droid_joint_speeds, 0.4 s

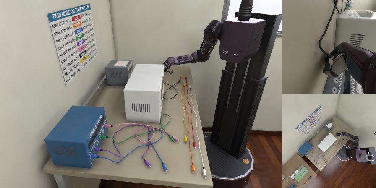R joints -35 27 40 103 76 -37 -105, 312 -480 10, 51 -56 -65, 74 67 0, 7, tips 14 25 90, 15 53 90, 6 37 62, -8 34 55, -18 33 50. Torso joints 710. Base. Camera 1175 562 666, -51 -71 -49, -80 60 -4

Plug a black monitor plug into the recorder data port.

[0.02, -0.01, -0.03, -0.05, 0.03, 0.02, -0.06, 0.86, 0.000, 0.000, 0.000, 0.000, 0.000, 0.000, 0.000, 0.000, 0.000, 0.000, 0.000, 0.000, 0.000, 0.000, 0.000, 0.000, 0.000, 0.000, 0.000]
